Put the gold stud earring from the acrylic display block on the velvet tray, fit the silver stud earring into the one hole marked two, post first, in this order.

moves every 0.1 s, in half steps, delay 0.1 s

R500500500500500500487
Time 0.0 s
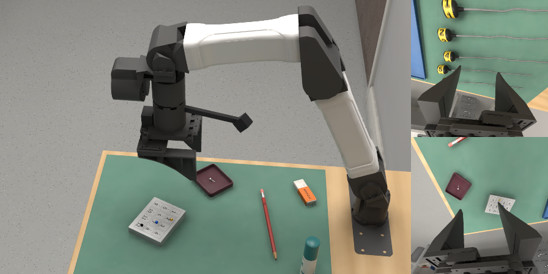C542 R499724478502600499491499400075 L486726331502600501491501400075

R494502493501508503500
R483506483503522510482
R476512474504534512500
R477516465506536513486
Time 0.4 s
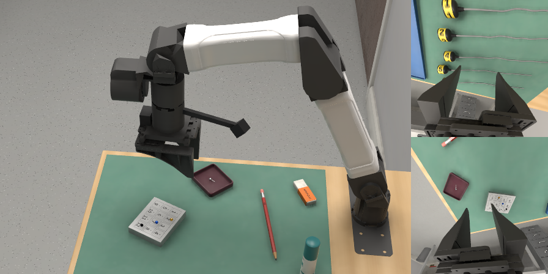C542 R497725476499600500481500402048 L486726331502600501491501400075

R475518465506536511500
R473524466506538511486
R472530468507538509500
R474540468508538507494
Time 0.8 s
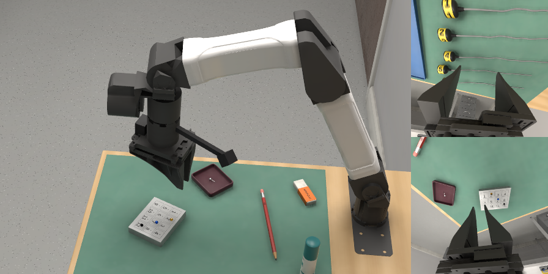C542 R492730469493600504457501410020 L486726331502600501491501400075

R479550472507532505500
R485562479506524502500
R492564486504516500500
R497558490
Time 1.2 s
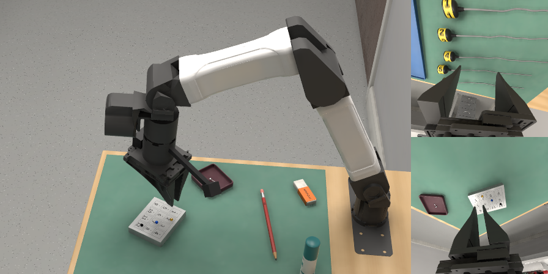C542 R488737465490599509439501420014 L486726331502600501491501400075

R500540496
hold
hold
R501514498
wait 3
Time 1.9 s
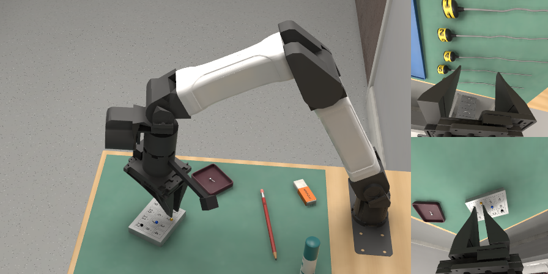C542 R488742464490599510438501422014 L486726331502600501491501400075

hold
R496518494498500499500
R493520491496498500500
R493522491496498499500
R497520497497500497500
hold
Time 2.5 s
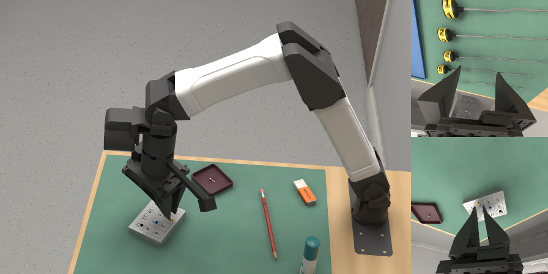C542 R487743463489599508438500421014 L486726331502600501491501400075

hold
R495510496
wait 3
R498508499500500500500
R498508499501500498500
hold
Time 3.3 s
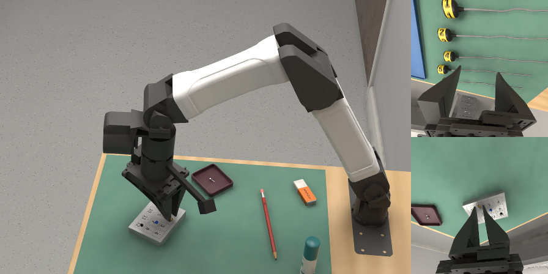C542 R487744463491599508438500421014 L486726331502600501491501400075

hold
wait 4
R497510501501498498500
R497516501
R498518499
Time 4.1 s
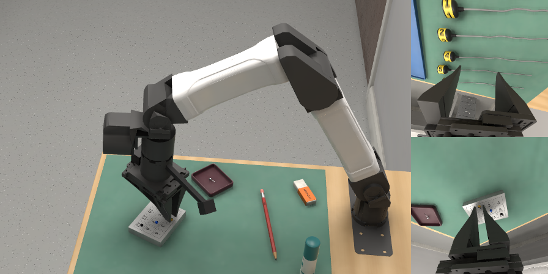C542 R488745463491599508438501421014 L486726331502600501491501400075

R497518501501498498500
R502518501500498496500
hold
hold
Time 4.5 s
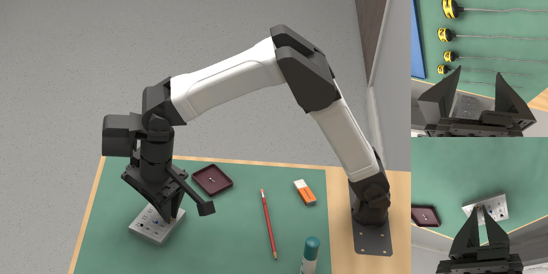C542 R487746464492599508439501421014 L486726331502600501491501400075

hold
R504512500500500496500
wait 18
R502502501501498498497
R499494502501496503500
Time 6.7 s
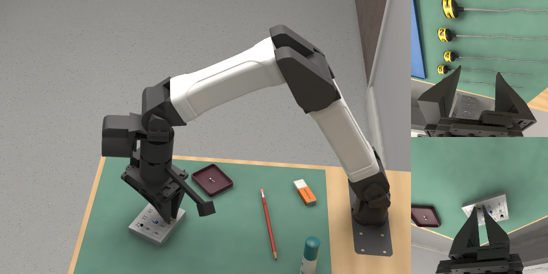C542 R487746463492599508439501421014 L486726331502600501491501400075

R499492504
R499492504499498502497
hold
R498492499501498503497
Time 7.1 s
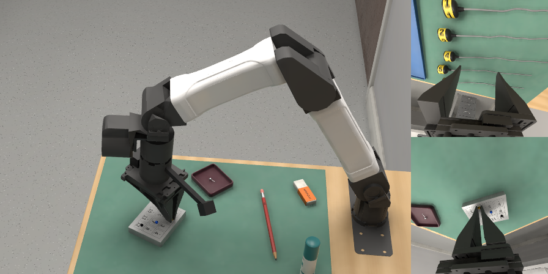C542 R487746464491599508440501420007 L486726331502600501491501400075

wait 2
R500488504499502502500
R503484503
R501480503499502502509
R497476503500502504500
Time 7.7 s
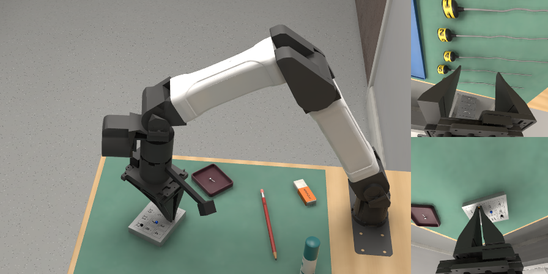C542 R487746464491599508440501420005 L486726331502600501491501400075

R495474502500502504509
R495474502
R495474502
R496476500
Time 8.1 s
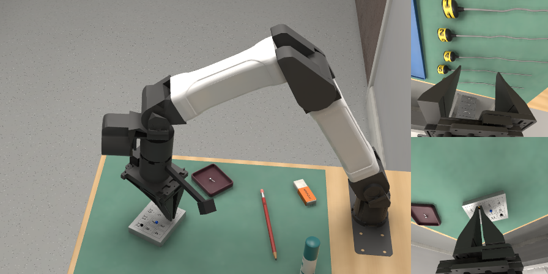C542 R487745464492599508440501420005 L486726331502600501491501400075

hold
hold
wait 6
R497470503
R497460503
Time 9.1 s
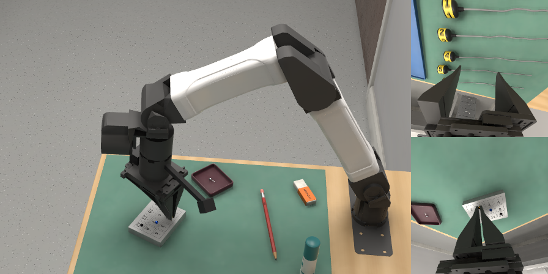C542 R487744464492599508440501420005 L486726331502600501491501400075

R502446507499500504500
R509442516
R525454542
R540474567
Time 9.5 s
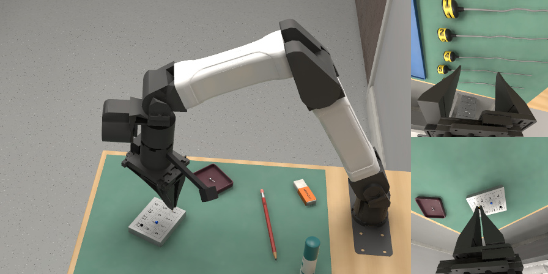C542 R488738466491599508440501420005 L486726331502600501491501400075

R554488583
R554494583
R545498573
R537502566
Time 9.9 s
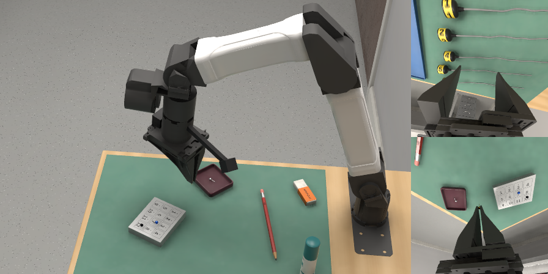C542 R498736481492599508439501421005 L486726331502600501491501400075

R529510552
R520520538
R514532520499500502500
R507536509498500499500
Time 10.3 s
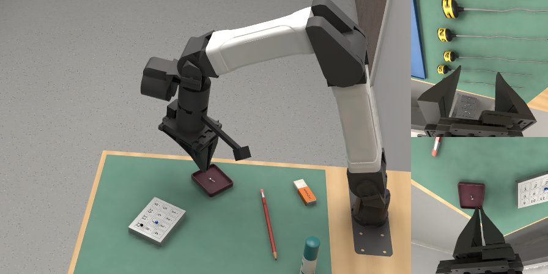C542 R504740491492599508439501420005 L486726331502600501491501400075

R501526503
R499518502
R502514501499500497500
hold
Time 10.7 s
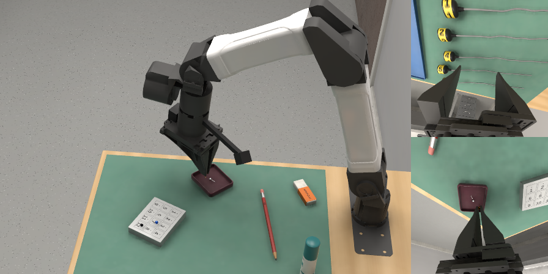C542 R504743491491599508439501420005 L486726331502600501491501400075

hold
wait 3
R502518494497490497500
R501524492497480497500
R500526494499476497500
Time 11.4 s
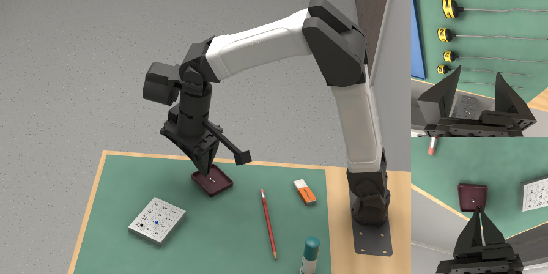C542 R504743491492599507441501419005 L486726331502600501491501400075

R499522491498478499500
R500512489499486502500
R502502488500496504500
R507500488
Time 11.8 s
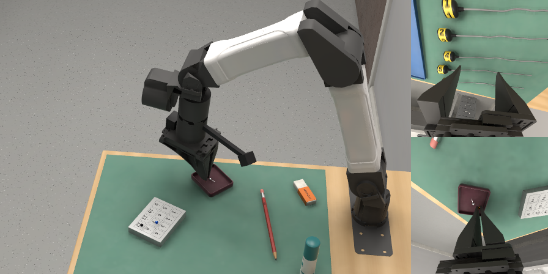C542 R504746490491599506451501413005 L486726331502600501491501400075

R508500490
R508502490
R510504491
R510506491
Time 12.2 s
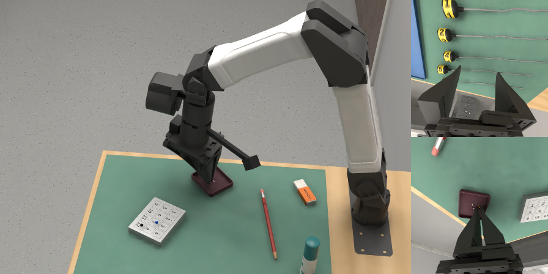C542 R505747489491599506451501413005 L486726331502600501491501400075

R510506491501500503500
R510504491
R509502493
R504500495
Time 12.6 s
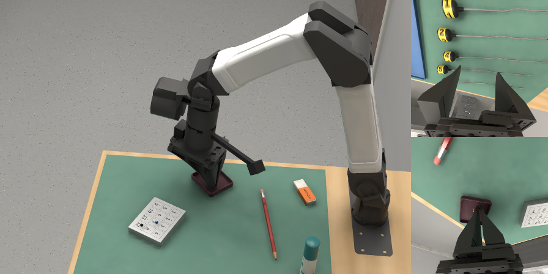C542 R508749488491599506452501413005 L486726331502600501491501400075

hold
hold
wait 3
R501498496501500503510
R501498496501500503505
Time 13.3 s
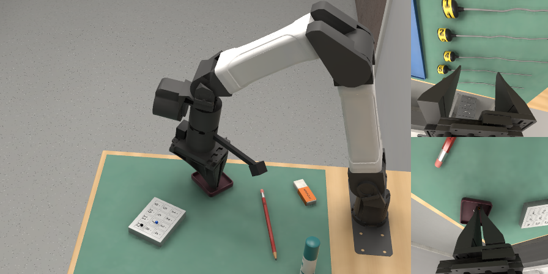C542 R508749488490599507452501413005 L486726331502600501491501400075

hold
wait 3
R496492499500500504500
R494484500502500505500
R494472500
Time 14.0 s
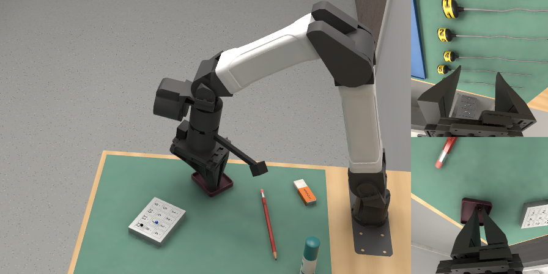C542 R508749488490599506451501413010 L486726331502600501491501400075

R495464502500502500500
R490468515495502492500
R487482529489502485500
R490504532488504482500
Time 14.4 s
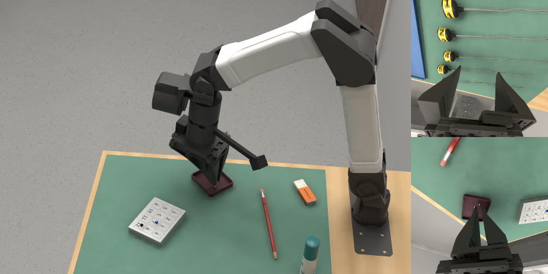C542 R508744488492600506451501413010 L486726331502600501491501400075

R498518523489504483500
R502516511
hold
hold
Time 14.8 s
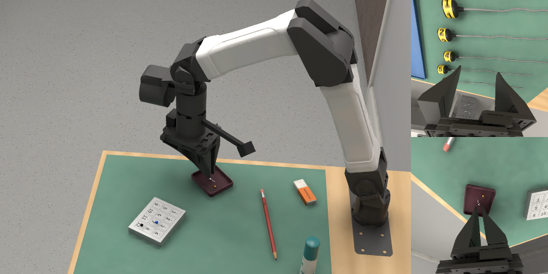C542 R506746493500600500450500414010 L486726331502600501491501400075

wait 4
R499512502499502497500
R497522501500504496500
R502528501498504493500
R506528500497502492500
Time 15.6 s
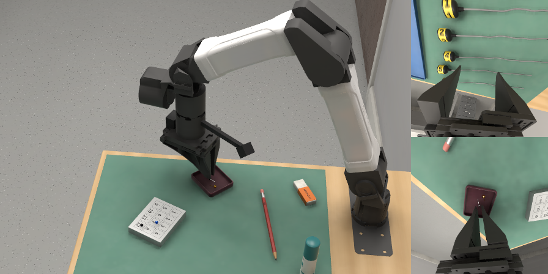C542 R506747493501600500449501414010 L486726331502600501491501400075

R504520500
hold
hold
R504512500500500496500
hold
R506512502
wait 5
R502502501500500500497
